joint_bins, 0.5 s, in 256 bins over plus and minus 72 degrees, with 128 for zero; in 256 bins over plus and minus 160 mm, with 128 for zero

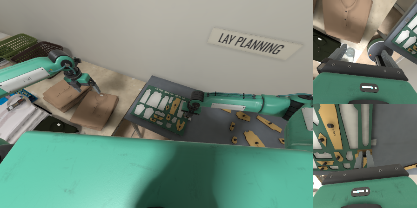R joints 66 46 -101 114 61 -72 86, 451 -189 76, 1 0 -100, -19 -98 -1, 11. L joints 69 77 -77 113 -97 85 -144, 486 438 250, 0 0 -100, 0 -100 0, 110. Torso joints 821. Base. Camera 123 6 746, 52 4 -86, 7 -100 0

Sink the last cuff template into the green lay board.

124 100 129 125 122 118 153 0 128 128 128 128 128 128 128 255 128 128 128 128
